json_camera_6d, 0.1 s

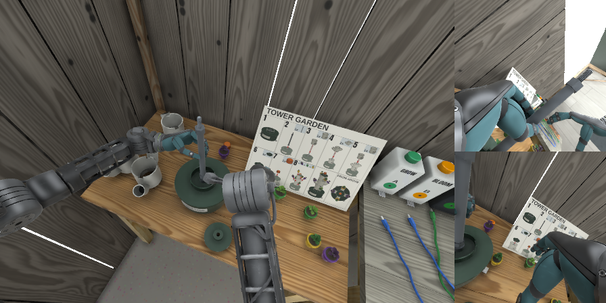R 66 112 584, -5 61 79, 52 -66 54, 96, tips 15 -12 123, 21 106 124, 4 106 125, -13 107 122. L -83 3 660, 72 58 -38, -69 62 -36, 14, tips 14 -31 124, 19 -60 126, 5 -59 125, -12 -56 122. Base. Camera 779, 5 -61 -79
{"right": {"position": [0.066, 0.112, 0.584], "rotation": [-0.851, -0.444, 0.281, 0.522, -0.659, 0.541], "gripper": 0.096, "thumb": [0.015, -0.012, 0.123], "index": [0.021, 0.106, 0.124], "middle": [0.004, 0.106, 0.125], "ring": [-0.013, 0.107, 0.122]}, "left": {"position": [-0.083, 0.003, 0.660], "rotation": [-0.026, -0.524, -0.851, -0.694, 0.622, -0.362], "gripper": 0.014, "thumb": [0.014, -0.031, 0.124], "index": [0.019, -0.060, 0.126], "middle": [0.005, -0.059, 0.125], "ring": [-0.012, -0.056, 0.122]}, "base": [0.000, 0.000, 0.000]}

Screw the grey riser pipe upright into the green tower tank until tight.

{"right": {"position": [0.067, 0.112, 0.584], "rotation": [-0.851, -0.444, 0.281, 0.522, -0.659, 0.541], "gripper": 0.096, "thumb": [0.015, -0.012, 0.123], "index": [0.021, 0.106, 0.124], "middle": [0.004, 0.106, 0.125], "ring": [-0.013, 0.107, 0.122]}, "left": {"position": [-0.082, 0.006, 0.662], "rotation": [-0.033, -0.533, -0.845, -0.803, 0.518, -0.295], "gripper": 0.000, "thumb": [0.013, -0.061, 0.112], "index": [0.020, -0.041, 0.118], "middle": [0.004, -0.051, 0.121], "ring": [-0.012, -0.052, 0.120]}, "base": [0.000, 0.000, 0.000]}
